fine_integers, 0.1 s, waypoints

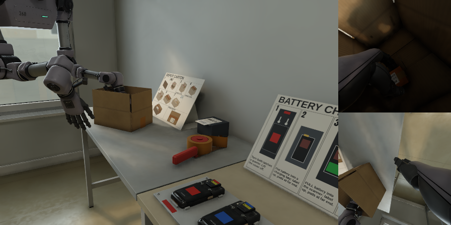R 443 -109 192, -36 92 -14, 13 -10 -99, 30, tips 56 104 74, 30 143 97, 5 154 102, -20 144 97, -44 122 85. L 377 262 37, -26 1 -97, -95 15 26, 61, tips 15 -9 125, 24 -84 126, 5 -85 126, -11 -40 65, -27 -37 58. Base. Camera 1167 -918 434, -36 89 -26, 93 38 1
44283,-10895,19152,-16688,-3912,2114,2951,5557,10366,7412,3026,14276,9652,500,15359,10162,-2006,14416,9718,-4423,12180,8508,37659,26189,3720,19140,-22266,-2587,6094,1490,-864,12455,2389,-8434,12570,500,-8480,12591,-1129,-3955,6460,-2696,-3711,5846,0,0,0

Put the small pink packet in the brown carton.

44284,-10894,19156,-16687,-3911,2114,2881,5623,10421,7424,3024,14279,9647,500,15362,10157,-2004,14419,9713,-4439,12171,8496,38199,25514,11398,19677,-22897,-1576,6116,1484,-915,12457,2424,-8452,12571,500,-8502,12594,-1150,-3967,6539,-2727,-3719,5920,41,-36,-1
